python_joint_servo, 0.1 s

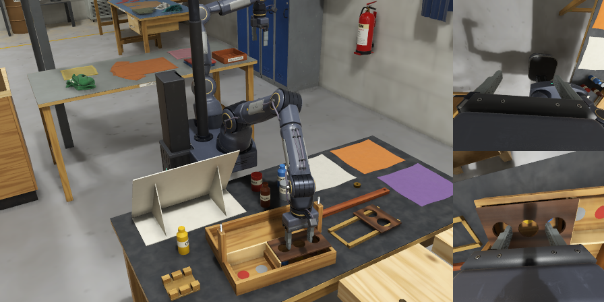R joints 79 43 -29 66 26 57 -16, 22 -747 82, 0 0 -100, -100 5 0, 69. L joints -8 8 3 73 -21 103 7, 407 271 483, 0 0 -100, 0 -100 0, 110. Torso joints 590. Base. Camera -620 -1711 1060, 33 81 -48, 92 -40 -4
right.servo_j([1.374, 0.751, -0.510, 1.145, 0.462, 0.996, -0.276])
right.gripper.move(0.069)
left.servo_j([-0.137, 0.133, 0.056, 1.274, -0.359, 1.790, 0.123])
left.gripper.move(0.110)
torso.move(0.590)
base.move(0.000, 0.000, 0.000)

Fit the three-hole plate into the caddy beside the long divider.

right.servo_j([1.372, 0.744, -0.507, 1.157, 0.466, 0.984, -0.281])
right.gripper.move(0.063)
base.move(0.000, 0.000, 0.001)
